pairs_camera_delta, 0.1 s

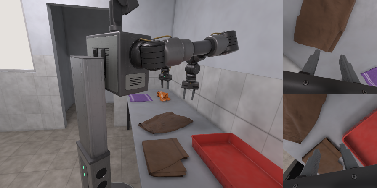R 337 28 968, -3 95 30, 95 13 -30, 45. L 217 -62 1232, 7 92 39, -77 -20 60, 45. Base. Camera 638, 4 -95 -30

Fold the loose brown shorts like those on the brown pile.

R: position x=+0 y=+0 z=+0 | L: position x=+0 y=+0 z=+0 | base forward=+9 left=+0 turn_left=-0.7
